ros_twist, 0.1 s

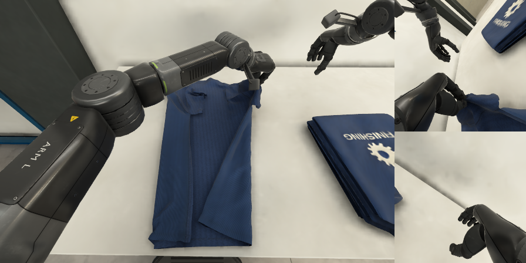R 673 -403 173, 10 -1 -100, 99 -10 10, 57, tips 15 10 124, 21 83 126, 4 83 125, -13 83 122, -28 86 109. L 649 -219 117, 37 -16 -92, -28 92 -27, 0, tips 16 -38 125, 21 -51 126, 7 -49 126, -12 -47 122, -28 -49 110. Base. Head 0 43. Camera 151 -4 467, 62 0 -79, 0 -100 0

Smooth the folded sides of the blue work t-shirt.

right_twist: {linear: {x: 0.000, y: 0.000, z: 0.000}, angular: {x: 0.00, y: 0.00, z: 0.00}}
right_gripper: {position: 0.057}
right_thumb: {thumb_x: 0.000, thumb_y: 0.000, thumb_z: 0.000}
right_index: {index_x: 0.000, index_y: 0.000, index_z: 0.000}
right_middle: {middle_x: 0.000, middle_y: 0.000, middle_z: 0.000}
right_ring: {ring_x: 0.000, ring_y: 0.000, ring_z: 0.000}
right_little: {little_x: 0.000, little_y: 0.000, little_z: 0.000}
left_twist: {linear: {x: 0.006, y: 0.097, z: 0.023}, angular: {x: -0.05, y: 0.16, z: -0.09}}
left_gripper: {position: 0.000}
left_thumb: {thumb_x: 0.000, thumb_y: 0.000, thumb_z: 0.000}
left_index: {index_x: 0.000, index_y: 0.000, index_z: 0.000}
left_middle: {middle_x: 0.000, middle_y: 0.000, middle_z: 0.000}
left_ring: {ring_x: 0.000, ring_y: 0.000, ring_z: 0.000}
left_little: {little_x: 0.000, little_y: 0.000, little_z: 0.000}
cmd_vel: {linear: {x: 0.000, y: 0.000}, angular: {z: 0.00}}
head: {pan: 0.00, tilt: 0.00}
